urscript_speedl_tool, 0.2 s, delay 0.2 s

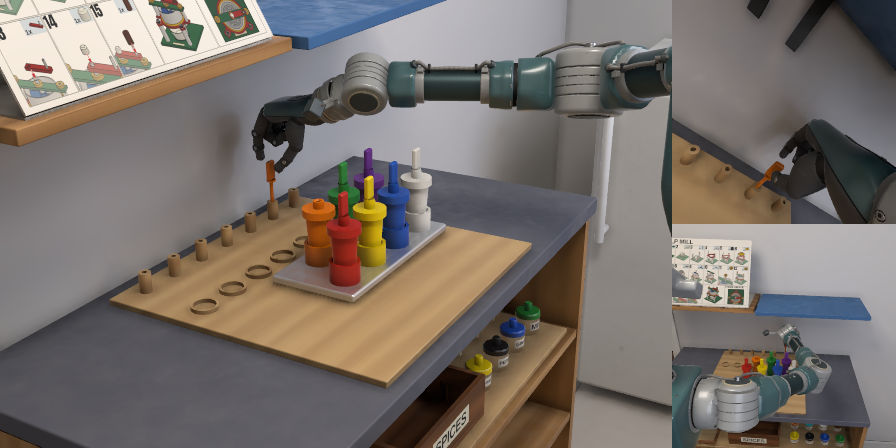R -118 499 1487, -33 92 21, -78 -39 48, 11, tips 15 28 124, 16 65 125, 6 43 74, -10 40 66, -21 39 60. Base. Camera 613, -1 38 92, 100 2 0

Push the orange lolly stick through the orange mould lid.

speedl(in_tool([-0.002, -0.007, 0.010, 0.00, 0.00, 0.00]), a=5)
rq_move(245)
set_thumb([0.000, 0.015, 0.000])
set_index([0.000, -0.010, 0.000])
set_middle([0.000, 0.000, 0.000])
set_ring([0.000, 0.000, 0.000])
set_little([0.000, 0.000, 0.000])
set_base([0.000, 0.000, 0.00])
